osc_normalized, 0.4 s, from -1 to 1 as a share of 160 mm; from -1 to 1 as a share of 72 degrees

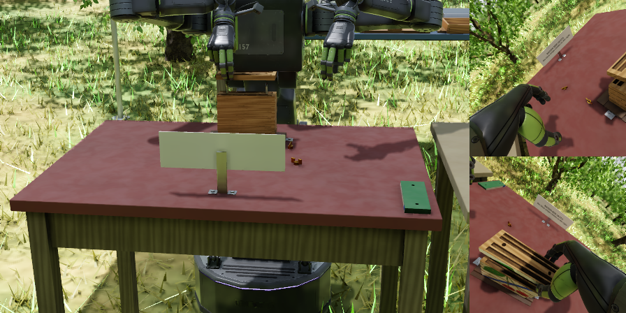R 363 -52 201, 1 6 -100, 100 1 1, 50, tips 15 14 124, 24 80 125, 6 80 125, -10 43 56, -22 42 51. L 408 241 217, -2 -3 -100, -97 23 1, 69, tips 15 -5 124, 24 -88 125, 7 -89 125, -10 -40 66, -21 -39 59. Base. Camera 2294 262 616, -93 -15 -32, -15 99 -2

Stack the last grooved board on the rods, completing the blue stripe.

[-0.015, -0.006, -0.104, 0.000, 0.000, 0.000, 0.26, 0.000, 0.000, 0.000, 0.000, 0.000, 0.000, 0.000, 0.000, 0.000, 0.000, 0.000, 0.000, 0.000, 0.000, 0.000, 0.002, 0.000, -0.001, 0.000, 0.000, 0.000, -0.43, 0.000, 0.000, 0.000, 0.000, 0.000, 0.000, 0.000, 0.000, 0.000, 0.000, 0.000, 0.000, 0.000, 0.000, 0.000, 0.000, 0.000, 0.000]
